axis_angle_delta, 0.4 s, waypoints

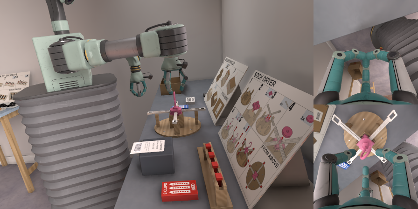R 457 -120 193, -1 0 -100, -98 20 1, 55, tips 0 -35 146, 31 18 147, -31 18 146. L 347 180 108, 0 0 -100, -16 -99 0, 0, tips 0 8 133, 7 -3 133, -7 -3 134. Base. Camera 138 -1005 431, 24 92 -31, 95 -29 -12

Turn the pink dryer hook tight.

right position: 0.3 -0.5 0.1; rotation: 0.01 -0.01 1.00 65.3; gripper: 4.1; thumb: 0.0 0.6 0.0; index: -0.6 -0.4 0.0; middle: 0.6 -0.3 0.0
left position: 0.0 0.0 0.0; gripper: 0.0; thumb: 0.0 -0.3 -0.2; index: -0.5 0.3 -0.3; middle: 0.5 0.2 -0.3
base: 0.0 0.0 0.0
